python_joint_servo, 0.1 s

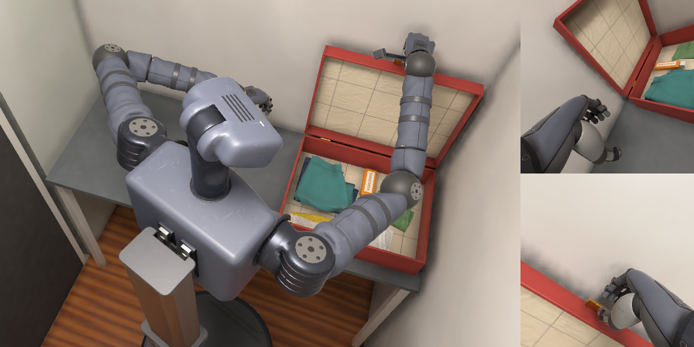R joints 78 14 -45 58 44 -56 10, 800 -81 524, 40 15 -91, 84 33 43, 18, tips 15 31 124, 21 63 126, 4 63 125, -13 64 122, -28 66 109. L joints 74 63 -95 119 37 -50 61, 521 223 272, 8 -2 -100, -97 24 -9, 58, tips 15 -10 125, 21 -83 125, 4 -83 125, -13 -84 122, -28 -85 109. Torso joints 878. Base. Camera -324 -343 1484, 47 29 -83, 61 -79 7
right.servo_j([1.361, 0.239, -0.777, 1.016, 0.771, -0.972, 0.174])
right.gripper.move(0.018)
right.move_thumb(0.015, 0.031, 0.124)
right.move_index(0.021, 0.063, 0.126)
right.move_middle(0.004, 0.063, 0.125)
right.move_ring(-0.013, 0.064, 0.122)
right.move_little(-0.028, 0.066, 0.109)
left.servo_j([1.299, 1.104, -1.658, 2.075, 0.654, -0.878, 1.069])
left.gripper.move(0.058)
left.move_thumb(0.015, -0.010, 0.125)
left.move_index(0.021, -0.083, 0.125)
left.move_middle(0.004, -0.083, 0.125)
left.move_ring(-0.013, -0.084, 0.122)
left.move_little(-0.028, -0.085, 0.109)
torso.move(0.878)
base.move(0.000, 0.000, 0.000)

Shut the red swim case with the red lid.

right.servo_j([1.366, 0.227, -0.778, 0.988, 0.773, -0.959, 0.162])
right.move_thumb(0.015, 0.030, 0.124)
right.move_ring(-0.013, 0.065, 0.122)
right.move_little(-0.027, 0.066, 0.109)
left.move_index(0.021, -0.084, 0.126)
left.move_little(-0.028, -0.084, 0.109)
